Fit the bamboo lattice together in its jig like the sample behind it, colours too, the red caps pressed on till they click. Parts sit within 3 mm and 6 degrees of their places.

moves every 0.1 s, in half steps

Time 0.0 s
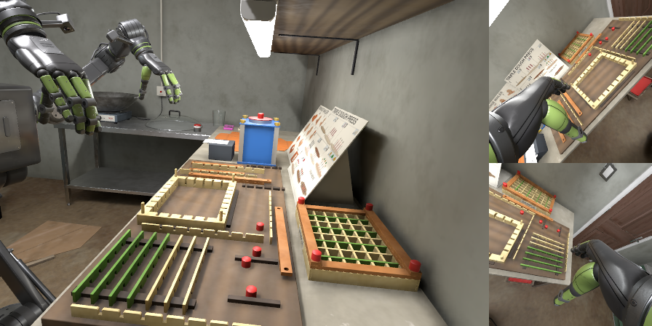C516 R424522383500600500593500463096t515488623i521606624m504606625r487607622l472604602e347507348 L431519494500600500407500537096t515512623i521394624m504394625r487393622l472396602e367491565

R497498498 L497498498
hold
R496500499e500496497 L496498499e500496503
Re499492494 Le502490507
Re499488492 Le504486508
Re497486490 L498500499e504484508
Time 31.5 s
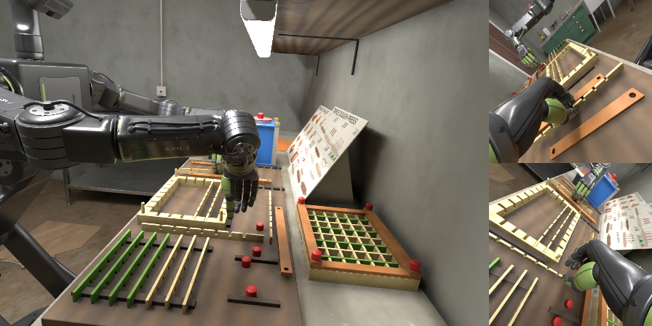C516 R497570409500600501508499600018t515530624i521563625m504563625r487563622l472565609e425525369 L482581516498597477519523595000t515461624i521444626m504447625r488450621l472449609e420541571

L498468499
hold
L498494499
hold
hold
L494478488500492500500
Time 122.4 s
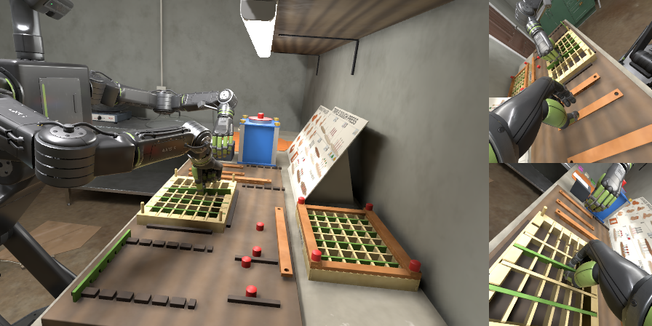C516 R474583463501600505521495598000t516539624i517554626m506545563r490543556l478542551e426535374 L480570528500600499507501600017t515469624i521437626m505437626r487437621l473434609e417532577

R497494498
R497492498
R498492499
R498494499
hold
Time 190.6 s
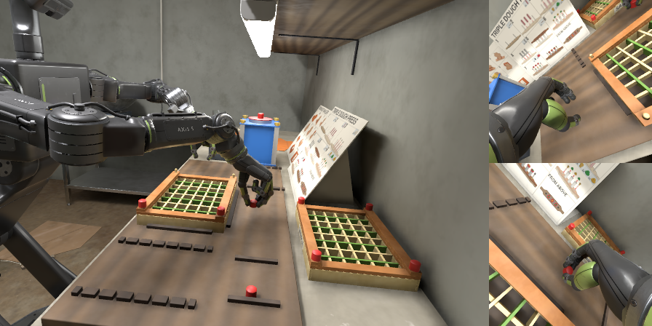C516 R510576440500600500598500520010t515533624i524557625m506559625r490543556l478541551e430527379 L467570518500600499400500507033t515477624i524429626m506429626r490460566l479461559e406521586

R467472602500496500500 L501502537
R467474602500496500500e518486555 L501500521
R467476602500496500500e518482563 L499498507
R466476603500496500500e516486569
R467478602e511490570 L498498499
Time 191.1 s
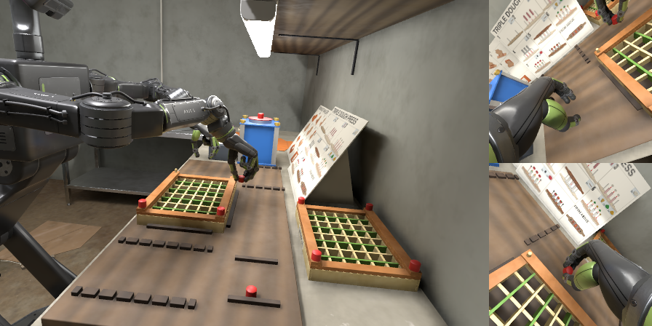C516 R501570469500600500597500523010t515533624i524557625m506559625r490543556l478541551e435523395 L468570522500600499400500507033t515477624i524429626m506429626r490460566l479461559e402521589

R468484595500496500500e508494570
R472490583e503496564
R478500567503498500500e502498552
R484510546501498498500 Le501498498
R488510524
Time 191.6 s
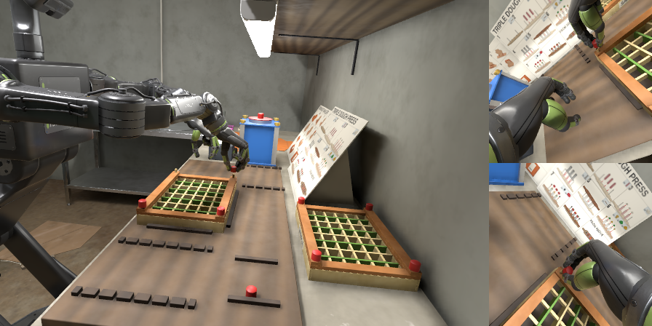C516 R495570488500600500597500526010t515533624i524557625m506559625r490543556l478541551e436522411 L468570522500600499400500507033t515477624i524429626m506429626r490460566l479461559e402521589

R495506509
hold
hold
hold
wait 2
R495496496
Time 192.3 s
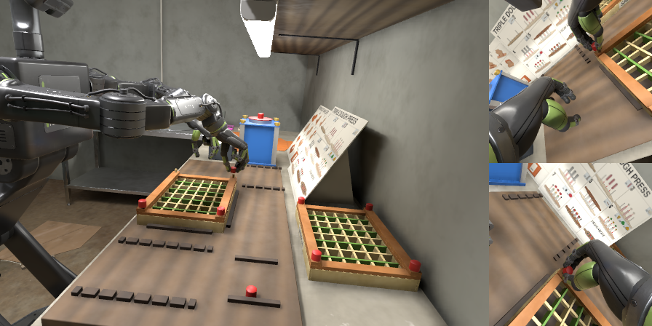C516 R495571488500600500597499526010t515533624i524557625m506559625r490543556l478541551e436522412 L468570522500600499400500507033t515477624i524429626m506429626r490460566l479461559e402521589

hold
hold
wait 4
R500502497
R500506497
R500508497
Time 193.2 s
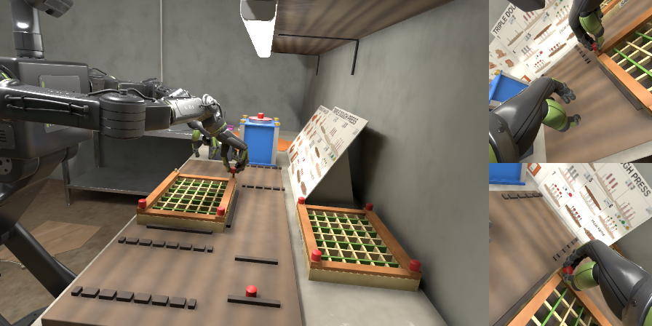C516 R495571488500600500597499526010t515533624i524557625m506559625r490543556l478541551e436522411 L468570522500600499400500507033t515477624i524429626m506429626r490460566l479461559e402521589

R501506496
R500506497
R497508498
hold
hold
